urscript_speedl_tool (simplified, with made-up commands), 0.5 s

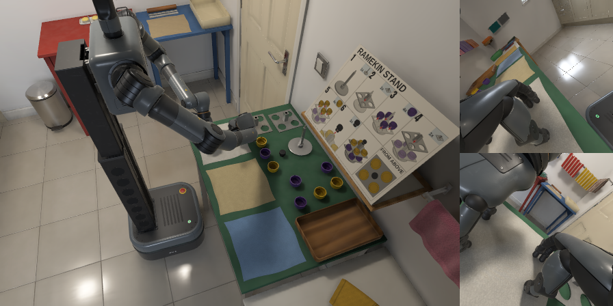R 11 1132 1065, 1 100 1, -31 0 95, 50, tips 17 14 124, 27 81 125, 6 81 125, -15 78 121. L -137 1132 1013, 0 100 -1, -30 1 96, 56, tips 17 -12 124, 27 -84 125, 6 -85 124, -16 -81 121. Base. Camera 1148, -1 77 64, 100 1 0

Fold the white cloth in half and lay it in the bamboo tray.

right: speedl(in_tool([0.000, 0.000, 0.000, 0.00, 0.00, 0.00]), a=5)
right: rq_move(143)
right: set_thumb([0.000, -0.002, 0.001])
right: set_index([0.000, -0.003, 0.000])
right: set_middle([0.000, -0.006, 0.000])
right: set_ring([0.001, -0.010, 0.000])
left: speedl(in_tool([0.000, 0.000, 0.000, 0.00, 0.00, 0.00]), a=5)
left: rq_move(192)
left: set_thumb([0.000, -0.011, -0.003])
left: set_index([0.000, 0.014, -0.003])
left: set_middle([0.000, 0.017, -0.002])
left: set_ring([0.001, 0.019, 0.000])
set_base([0.000, 0.000, 0.000])
